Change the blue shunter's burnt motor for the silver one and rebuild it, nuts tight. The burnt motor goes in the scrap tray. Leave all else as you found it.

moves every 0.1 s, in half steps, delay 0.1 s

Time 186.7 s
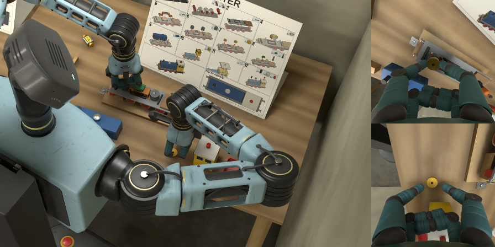C557 R513852456500600500535500594032t519476631i519524631m481481581r481512605e559780397 L475839498500600500597500526019t518518632i519483633m481519581r481488605e404760513

L516500515501346498500e518486492
L512500520500346500500e514486492
L506500522500346500500
L502500522501346498500
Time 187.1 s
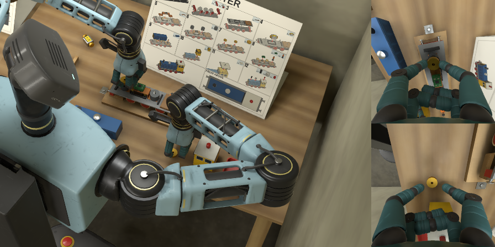C557 R513852456500600500535500594032t519476631i519524631m481481581r481512605e559780397 L478839501500600500533500594019t518518632i519483633m481519581r481488605e407757511

L498500523501348498500
L492500520501358498500
L492500516500376500500
L491498512500414500500
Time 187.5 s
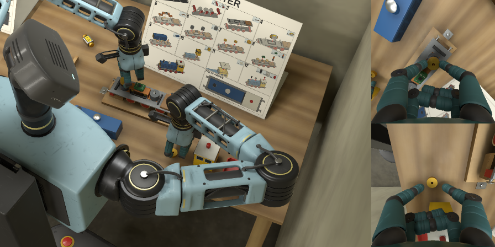C557 R513852456500600500535500594032t519476631i519524631m481481581r481512605e559780397 L478839504500600500452500588018t518518632i519483633m481519581r481488605e407755510

L496494505
hold
L498496499500494500500
hold
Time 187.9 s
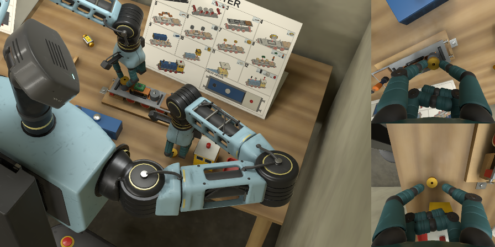C557 R513852456500600500535500594032t519476631i519524631m481481581r481512605e559780397 L477838505500600500430500571018t518518632i519483633m481519581r481488605e406754510

hold
hold
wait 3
Rt500491491i500508487m500518521r500487501 L498484499
Rt500495481i500504481m500544529r500462505 L497472501500506500500
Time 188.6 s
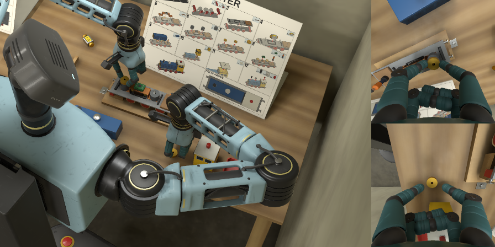C557 R513852456500600500535500594032t519476631i519524631m481481581r481512605e559780397 L477838505500600500429500571018t518518632i519483633m481519581r481488605e406754510

Rt500497483m500545529r500464505 L498466510500532500500
R497498501t500503487i500498488m500538521 L498470521500562500500
R495488507 L500480528500592500500
R492476516 L498490527500612500500e493514506
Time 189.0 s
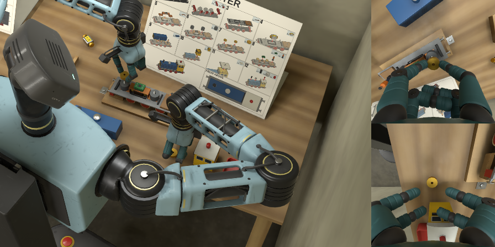C557 R513852456500600500535500594039t519472613i519528613m481518609r481478611e559780397 L477834507500600500440500580018t518518632i519483633m481519581r481488605e405753510

R485460533 L496498522500624500500
R478448550 L493504519500628500500
R472434571 L490506520501630498500
R466426588 L486510520501630498500
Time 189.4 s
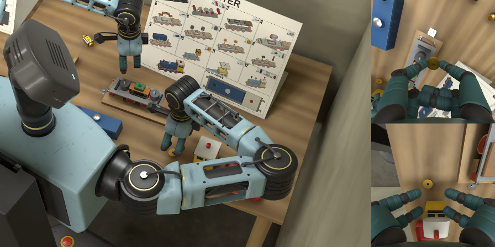C557 R511845461500600500535500594036t519474610i519526611m481526610r481474610e558777404 L477833511500600500510500599018t518518632i519483633m481519581r481488605e403757512

R461424599 L483512521501630498500
R458430606 L480512522500630500500
R458444608e449474598 L478514524502630501500e482518508
R458464606 L475514525502630501500e480518507
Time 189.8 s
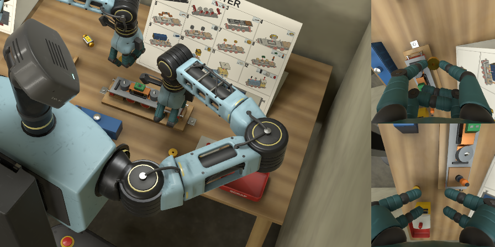C557 R505834478500600499535501594036t519474610i519526611m481526610r481474610e551773420 L475835515500600499574500567018t518518632i519483633m481519581r481488605e400761513

R466494586 L475516527503630499500e478516506
R476522561 L473518530500630500500e478520506
R487534534 L474520533500630500500e478522506
R494534515 L475520535502630501500e481522505
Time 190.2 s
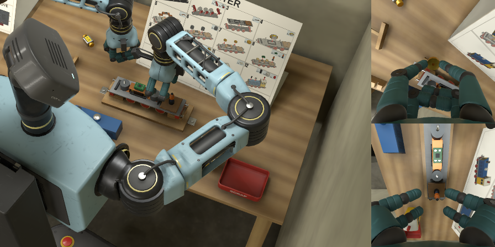C557 R500832491500600499535501594036t519474610i519526611m481526610r481474610e545773429 L471838519500600500600500510018t518518632i519483633m481519581r481488605e397763514

R499524504 L477522538502630501500e483520504
L478524541502632501500
L479526543500632500500
L482528545500632500500
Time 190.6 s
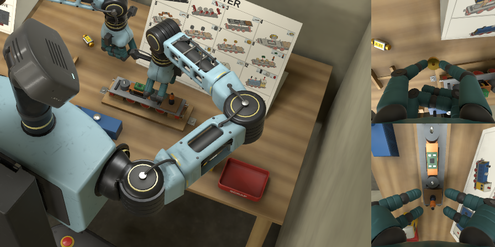C557 R499837493500600500535500594036t519474610i519526611m481526610r481474610e544775431 L467841525500600500581500441018t518518632i519483633m481519581r481488605e394766515

L486530542500630500500
L490532541503628499500
L494536536503622499500
L498542533502610501500
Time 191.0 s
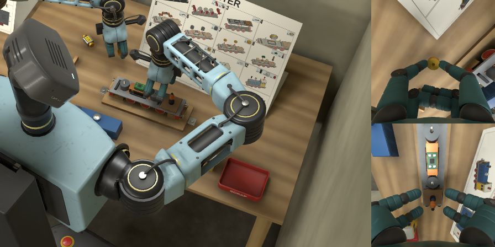C557 R499837493500600500535500594036t519474610i519526611m481526610r481474610e544775431 L465846533500600500520500402018t518518632i519483633m481519581r481488605e393771516

L499546523500582500500
L499546513500552500500
L500540504
L500530500e511508500
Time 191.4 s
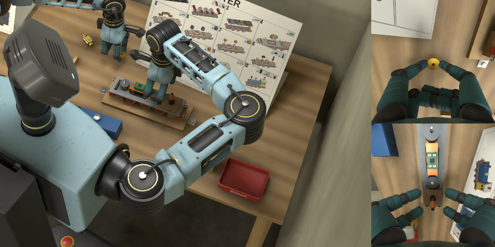C557 R499837493500600500535500594036t519474610i519526611m481526610r481474610e544775431 L465855538500600500468500405018t518518632i519483633m481519581r481488605e395776516

L499518497
hold
L499502497500502500500
hold
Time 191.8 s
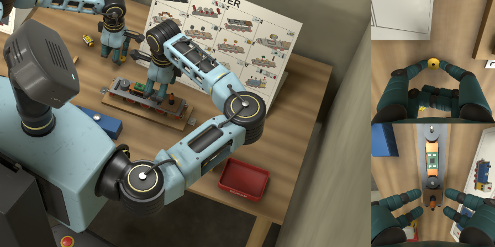C557 R499837493500600500535500594036t519474610i519526611m481526610r481474610e544775431 L465858538500600500466500406018t518518632i519483633m481519581r481488605e396777516

hold
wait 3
L501496496
hold
hold
